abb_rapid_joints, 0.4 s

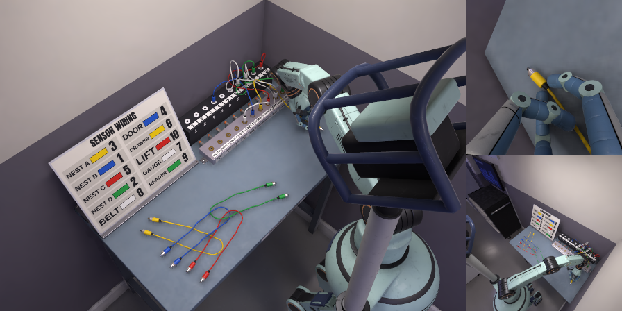R joints 25 64 55 -20 89 -30, 422 -317 15, -64 -12 -76, 75 14 -65, 23, tips 0 28 103, 14 5 145, -14 5 145. Torso joints 287. Base. Camera -89 673 1240, 41 -43 -80, -72 -70 0
MoveAbsJ [25.1,63.6,55.5,-19.9,88.6,-30.1], vmax, fine, tool0;
g_MoveTo 23.1;
Set_thumb [0.0,28.2,102.6];
Set_index [14.3,5.1,145.1];
Set_middle [-14.4,4.9,145.3];
Set_torso [287.0];
Set_base [0.0,0.0,0.0];

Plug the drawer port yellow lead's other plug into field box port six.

MoveAbsJ [25.2,64.0,55.2,-19.8,88.5,-30.2], vmax, fine, tool0;
g_MoveTo 37.2;
Set_thumb [0.0,28.1,102.7];
Set_index [17.2,20.8,150.3];
Set_middle [-17.2,21.6,149.5];
Set_base [-0.1,0.0,0.0];
